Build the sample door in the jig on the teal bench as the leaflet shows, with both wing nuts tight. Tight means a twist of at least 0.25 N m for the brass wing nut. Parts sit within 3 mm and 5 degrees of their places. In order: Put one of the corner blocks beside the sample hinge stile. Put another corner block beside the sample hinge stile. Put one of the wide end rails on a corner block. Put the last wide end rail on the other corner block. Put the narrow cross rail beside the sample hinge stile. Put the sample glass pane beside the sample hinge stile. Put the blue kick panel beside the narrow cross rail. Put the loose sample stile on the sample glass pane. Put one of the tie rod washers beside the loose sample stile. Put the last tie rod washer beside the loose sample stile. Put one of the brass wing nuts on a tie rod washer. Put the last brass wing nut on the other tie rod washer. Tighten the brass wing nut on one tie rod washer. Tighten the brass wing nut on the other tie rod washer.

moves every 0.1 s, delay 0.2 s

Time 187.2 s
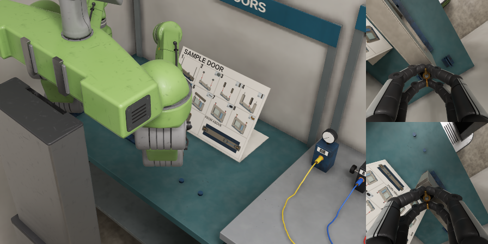C540 R496771602501600500400501508000t518491645i518504645m482508646r482495645e494733528 L431771662500600500401500515000t519504646i518491646m482494645r482507646e426730587

R501498500501556500500 L501498498500557500500e500494500
R501498500501557500500e500498503 L501498498500557500500
R501498500501557500500 L500497498500557500500e500498501
R501498499501557500500e500498501 L500497498500557500500
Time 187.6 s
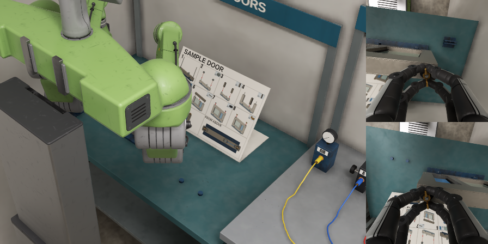C540 R495771602500600500437500578000t518491645i518504645m482508646r482495645e495734529 L431771662500600500443500582000t519504646i518491646m482494645r482508646e426730587

R501498499501557500500e501498501 L500498497500556500500e500500502
R501498499501557500500 L500498498500556500500
R501498499501557500500e500500503 L500497497500557500500
R501498499501556500500 L500497497500557500500
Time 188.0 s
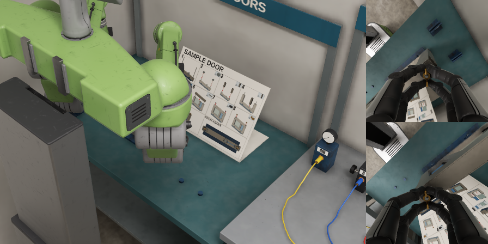C540 R495771603500600500504500600000t518491645i518504645m482508646r482495645e495734529 L431771662500600500510500599000t519504646i518491646m482494645r482507646e426731588

R501498498501555500500 L500497498500555500500
R501498498500547500500 L500497498500547500500
R501498498500535500500 L500497498501535500500
R501498498500520500500 L499497498501520500500
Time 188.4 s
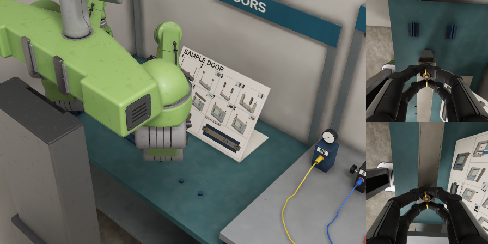C540 R496771603500600501574499567000t518491645i518504645m482508646r482495645e495735529 L432771662500600499578500562000t519504646i518491646m482494645r482507646e426733589

hold
hold
hold
Rt500516492i500478487m500475486r500523487 Lt499484491i500525486m500523487r500475486
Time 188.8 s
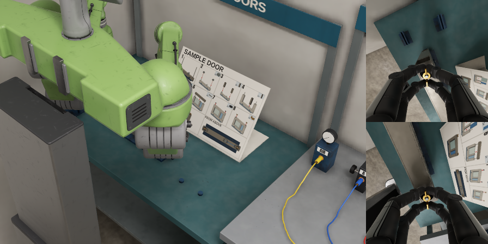C540 R496771603500600500588500547000t518491645i518504645m482508646r482495645e495736530 L432771662501600500591500541000t519504646i518491646m482494645r482507646e426735589

Rt500499500i500499500m500499500r500501500 Lt500499500i500501500m500501500r500499500
R500498498500498499500i500501500m500501500r500499500 L500498498500498501500t500501500i500499500m500499500r500501500
R500498498500495500500t500499500i500501500m500501500 L500498498500495501500t500501500i500499500m500499500r500501500
R500499498500490500500t500499499i500501499m500501499r500500499 L500499498500490500500t500501499i500499499m500499499r500501499
R500499498500484500500t500498499i500501499m500502499r500499499 L500499498500484500500t500501499i500498499m500499499r500502499
R500499497500474500500t500491500i500512500m500510500r500490499 L500499498500474500500t500509499i500492500m500492499r500508499
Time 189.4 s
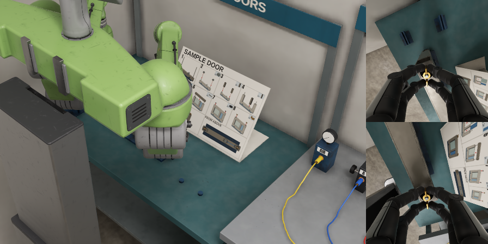C540 R496771603500600500585500553003t518488646i518507646m482510646r482491647e495735530 L432771662500600500588500547003t518508647i518489646m482491646r482510647e426734589

R500499497500463500500t500487501i500519500m500514500r500483499 L500499498500463500500t500516499i500486501m500485500r500513500
R500499498500453500500t500490501i500520499r500482499 L500498498500453500500t500519499i500487501m500482500r500512501
R500499498500446500500t500496501i500509501r500491501 L500498497500447500500t500510500i500493500m500489500
R500498498500444500500i500501501r500499501 L500499498500444500500t500501501i500498500m500497500r500504500
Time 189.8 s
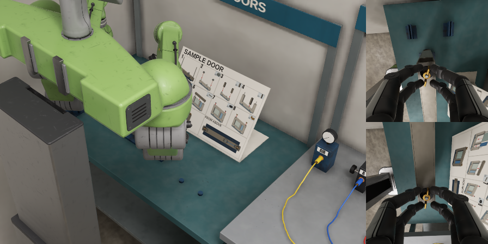C540 R496771603500600500549500587031t518476646i518523646m482521646r482476645e495734529 L431771662500600500555500584030t518523646i518477647m482478646r482521646e426731588

R500499498500444500500 L500499498500443500500m500502501
R500499498500444500500 L500499498500444500500
R500500498500444499500m500501501 L500499498500444500500
R500499498500444499500t500499500 L500498498500444500500
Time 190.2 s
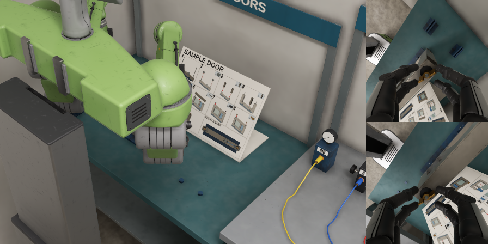C540 R496771603500600500470500596033t518476647i518525647m482524646r482475646e495732528 L431771662500600500477500597034t518525647i518475647m482475647r482524647e426727587

R500499498500443500500 L500498498500443501500
R500499498500444500500 L500499498500444501500
R501498498500444500500e500495501 L501499499500444500500e500493501
R500499498500443499500 L500499498500444500500
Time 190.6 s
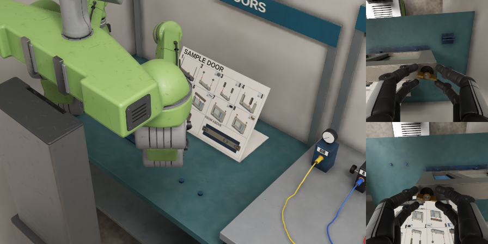C540 R496771603500600501410500544033t518475647i518525647m482525647r482475646e495729527 L431771662500600500414500550034t518525647i518475647m482476647r482525647e426722586

R500499498500443499500 L500498499500444500500
R500499498500444500500 L500499498500444500500
R500499498500444500500e501494502 L500498498501443500500e500494500
R500499498500444499500 L500499498501443500500
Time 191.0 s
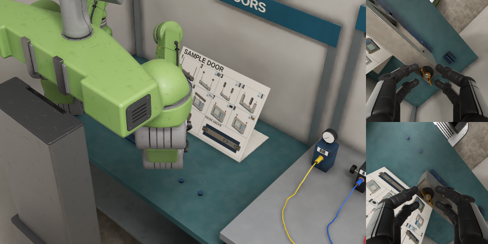C540 R496771603501600501403501475034t518475647i518525647m482525647r482475646e495727527 L432771662500600499402500482034t518525647i518475647m482476647r482525647e426719585

R500499498500443499500 L500498498500444500500e500501502
R500499498500444500500 L500499498500444500500
R500499498500444500500 L500499499500444500500e500502502
R500499499500444499500e500495500 L500499499500444500500e500502502
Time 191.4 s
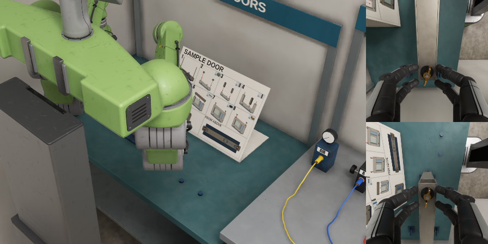C540 R496771602500600501461501408034t518475647i518525647m482525647r482475646e495724526 L431771662500600500455500411034t518525647i518475647m482476647r482525647e426718585

R500499499500444499500e499499503 L500498498500444500500e500501502
R500499498500443500500e500500503 L500499498500443500500e500501501
R500498498500443500500e501500501 L500499498500443500500e500500501
R501499498500444500500e499500501 L500499498500444500500e500500501
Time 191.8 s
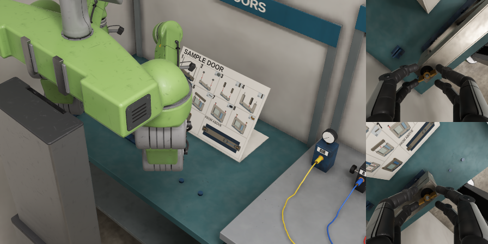C540 R496771603501600500530500405034t518475647i518525647m482525647r482475646e495723526 L431771662500600499523499403034t518525647i518475647m482476647r482525647e426718585

R500499498500444500500 L500498498501444500500
R500499498500444500500 L500499498500444500500e500500501
R500499498500443499500e500494501 L500499498500444500500e501502502
R500499498500443499500e500499501 L500499499500444501500e501501502
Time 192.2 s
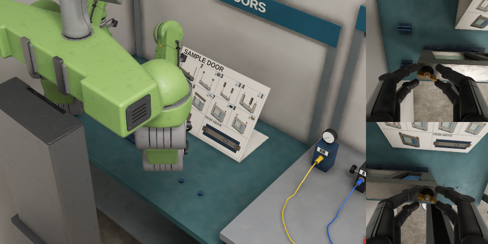C540 R496771603500600500590500457034t518475647i518525647m482525647r482475646e495721526 L432771662500600500587500450034t518525647i518475647m482476647r482525647e425718585

R500499498500445500500 L500499499500445501500
R500500498500454500500 L500498498500453500500e500499502
R500500498500466500500 L500498498500465500500
R500500498500481500500 L500499498500480500500
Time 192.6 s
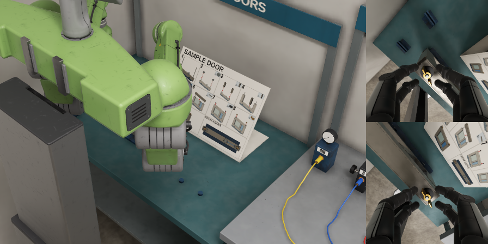C540 R496771603500600501594499534034t518475647i518525647m482525647r482475646e495720525 L431771662500600499596500526034t518525647i518475647m482476647r482525647e426717585

R500498499500493500500
hold
R500499498500500500500
hold
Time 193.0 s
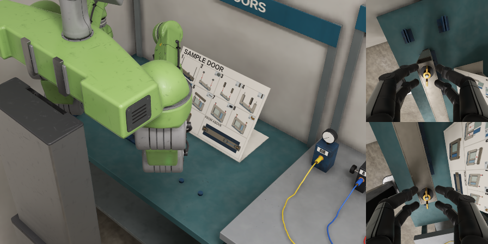C540 R496771603501600500583499556034t518475647i518525647m482525647r482475646e494719525 L431771662500600499587500549034t518525647i518475647m482476647r482525647e425717585

Rt500503500i500497500m500496500r500502500 Lt500497500i500503500m500504500r500497500
Rt500505500i500495500m500494500r500505500 Lt500495500i500505500m500506500r500495500
R500499498500499500500t500505500i500495500m500494500 Lt500495500m500506500
R500499498500498500500t500505500i500495500m500494500r500505500 Lt500495500i500505500m500506500r500495500
Rt500505500i500495500m500494500r500505500 Lt500495500i500505500m500506500r500495500
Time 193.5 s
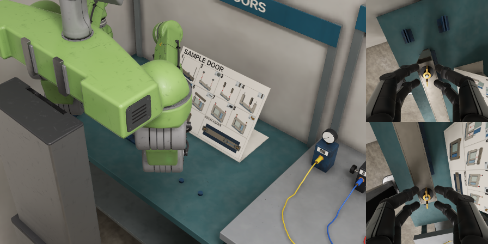C540 R496771603501600500583499556025t518480647i518521647m482520647r482479646e494719525 L431771662500600499587500549025t518520647i518479647m482480647r482521647e426717585

Rt500505500i500495500m500494500r500505500 L500499498501501500500t500495500i500505500m500506500r500495500
Rt500505500i500495500m500494500r500505500 Lt500495500i500505500m500506500r500495500
R500499498500502500500t500505500i500495500m500494500r500505500 L500499498500502500500t500495500i500505500m500506500r500495500
R500499498500505500500t500505500i500495500m500494499r500505500 L500498498500505500500t500495500i500505500m500506499r500495500
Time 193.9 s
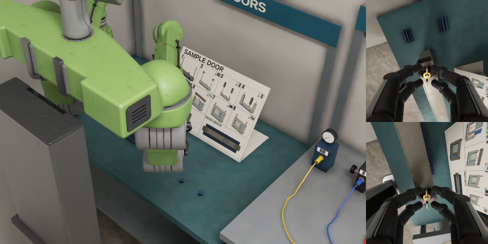C540 R496771603501600500582499557013t518486647i518515647m482513647r482484646e494719525 L431771662500600500588500548014t518514647i518485647m482487647r482515647e425717585

R500499499501511500500t500505500i500495500m500494499r500505500 L500499498500510500500t500495500i500505500m500506499r500495500
R500499499501517500500t500505500i500495500m500499500r500505500 L500499499500517500500t500495500i500505500m500505500r500495500
R500500498500526500500t500501500i500495500r500505500 L500499499500526500500t500495500i500505500r500499500
R500500498500535500500i500495500r500505500e500492501 L500499498500535500500t500492496i500513494m500512494r500486494e501510503
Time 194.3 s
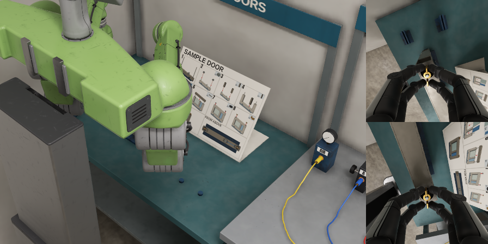C540 R496771603501600501590499544003t518490647i518509647m482509647r482490647e494720525 L431771662500600500594500535003t518508647i518489647m482493647r482511647e425718585

R501500498500546500500t500508497i500492497m500490496r500508497 L500500498500545500500t500481488i500530481m500529481r500469481
R501500498501553501500t500522489i500476486m500471484r500524486 L501500498500553500500t500471478i500543466m500540466r500456466
R500500498501556500500t500532479i500463471m500458469r500537472 L501498498500556500500t500471479m500540467r500456466
R500499498500557500500t501534476i500458465m500455464r500541466 L500498498500557500500r500457467
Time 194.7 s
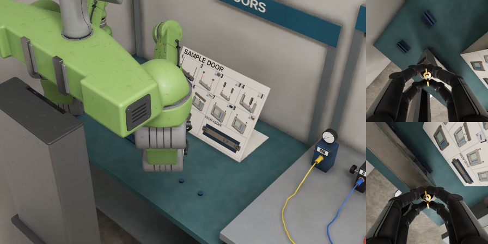C540 R496771603500600501599500484000t518492647i518506647m482509647r482494646e495720525 L431771662500600499597500475000t519505645i518492646m482496646r482509646e426722586

R500499498500557500500i500459466m500456465r500540467e500503504 L500498498501557499500e500512504
R500498498501557500500t500532478r500540468 L500498498500557499500
R500498498501557500500 L500498498500556500500
R500498498501557501500 L500498498500557500500
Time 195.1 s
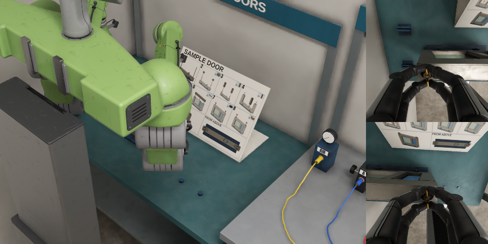C540 R496771603501600500565500424000t518493646i518506646m482508646r482495645e494723526 L431772662500600500557500418000t519505645i518492646m482496645r482509646e426726586

R500498498501557501500 L500498498500557500500
R500498499500557500500 L500498498500556500500
R500498499500557500500 L500498498500556500500
R500498499501557500500e500503504 L500498498500557500500e500502503
